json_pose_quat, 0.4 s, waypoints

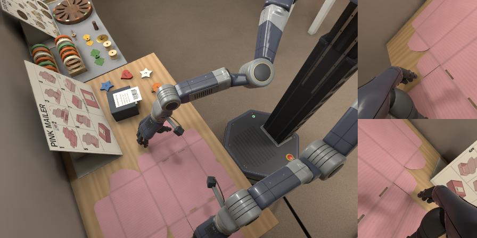R 660 -123 48, -18 -9 -98, 98 -1 -18, 96, tips 15 -12 123, 21 106 124, 4 106 125, -13 107 122, -28 104 102. L 661 263 47, -18 9 -98, -98 -2 18, 96, tips 15 12 123, 21 -106 124, 4 -106 125, -13 -107 122, -28 -104 102. Base. Camera 728 247 832, -21 -44 -87, -87 50 -5
{"right": {"position": [0.660, -0.123, 0.048], "rotation": [0.034, -0.704, -0.703, 0.095], "gripper": 0.096, "thumb": [0.015, -0.012, 0.123], "index": [0.021, 0.106, 0.124], "middle": [0.004, 0.106, 0.125], "ring": [-0.013, 0.107, 0.122], "little": [-0.028, 0.104, 0.102]}, "left": {"position": [0.661, 0.263, 0.047], "rotation": [0.033, 0.707, -0.700, -0.096], "gripper": 0.096, "thumb": [0.015, 0.012, 0.123], "index": [0.021, -0.106, 0.124], "middle": [0.004, -0.106, 0.125], "ring": [-0.013, -0.107, 0.122], "little": [-0.028, -0.104, 0.102]}, "base": [0.000, 0.000, 0.000]}

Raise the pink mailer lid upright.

{"right": {"position": [0.661, -0.122, 0.045], "rotation": [0.030, -0.705, -0.703, 0.090]}, "left": {"position": [0.661, 0.264, 0.045], "rotation": [0.032, 0.707, -0.700, -0.094]}}
